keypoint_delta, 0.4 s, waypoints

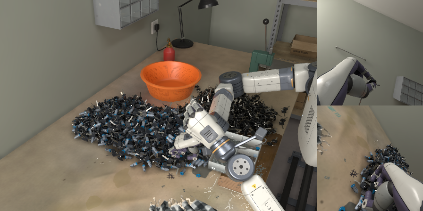R 104 838 928, 4 98 18, -98 0 21, 15, tips 17 26 106, 17 68 108, 6 43 74, -10 41 66, -21 39 60. L 107 487 777, -24 -5 97, 68 70 20, 0, tips 15 -38 124, 16 -52 125, 6 -45 63, -10 -43 56, -22 -42 50. Base. Camera 908, 0 54 84, 100 -1 0

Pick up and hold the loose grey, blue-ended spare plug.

R500500500504500499496500501t500499500i500500500m500500500r500500500l500500500 Lt505475489i506527486m500500500r500501500l500500500 B500500500
